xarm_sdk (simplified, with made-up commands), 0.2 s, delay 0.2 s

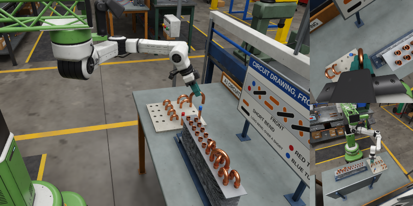R 883 81 238, 46 -19 -87, -38 -93 0, 15. Base. Camera 426 -890 856, 20 81 -55, 97 -22 2
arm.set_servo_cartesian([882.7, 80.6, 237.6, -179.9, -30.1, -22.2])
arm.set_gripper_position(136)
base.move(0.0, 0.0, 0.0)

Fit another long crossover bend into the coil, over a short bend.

arm.set_servo_cartesian([863.5, -16.3, 274.6, -179.9, -30.2, -34.6])
arm.set_gripper_position(0)
